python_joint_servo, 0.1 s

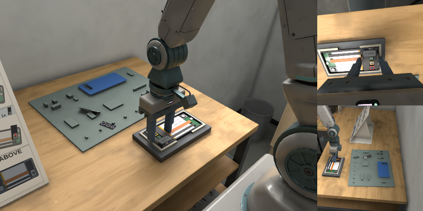R joints 1 21 1 137 -1 23 1, 398 1 39, 0 0 -100, 0 100 0, 48. Torso joints 528. Camera 33 378 479, 59 -58 -56, -67 -74 7
arm.servo_j([0.012, 0.359, 0.016, 2.387, -0.011, 0.400, 0.016])
arm.gripper.move(0.048)
torso.move(0.528)

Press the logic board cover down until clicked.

arm.servo_j([0.012, 0.353, 0.017, 2.386, -0.011, 0.406, 0.016])
arm.gripper.move(0.057)
